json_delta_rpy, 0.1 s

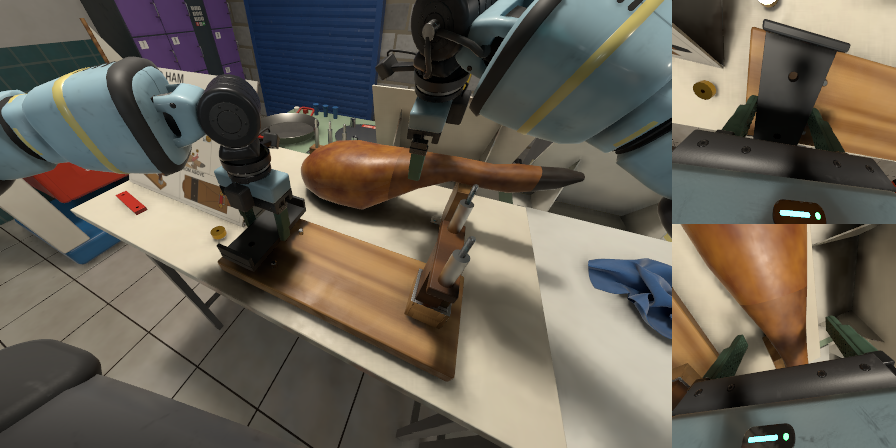R 653 -41 175, 36 -9 -93, 91 -19 38, 110. L 483 223 68, 0 1 -100, -20 -98 -1, 69. Base. Head 14 45. Camera 220 20 376, 69 17 -70, 25 -97 0

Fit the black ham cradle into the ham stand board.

{"left": {"position": {"x": -3.2, "y": -10.4, "z": -1.6}, "grip": 0.54}}
